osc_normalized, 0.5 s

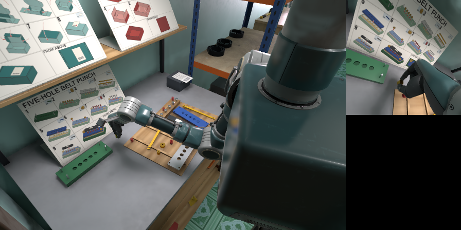R 534 -251 91, 4 5 -100, 83 -55 1, 4, tips 15 32 124, 16 57 125, 7 45 62, -10 42 56, -22 42 51. Base. Camera 141 264 736, 20 -73 -66, -96 -29 3

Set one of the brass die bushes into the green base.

[0.398, 0.639, 0.005, 0.091, -0.068, 0.211, 1.00, 0.000, 0.000, 0.000, 0.000, 0.000, 0.000, 0.000, 0.000, 0.000, 0.000, 0.000, 0.000, 0.000, 0.000, 0.000, 0.000, 0.000, 0.000]
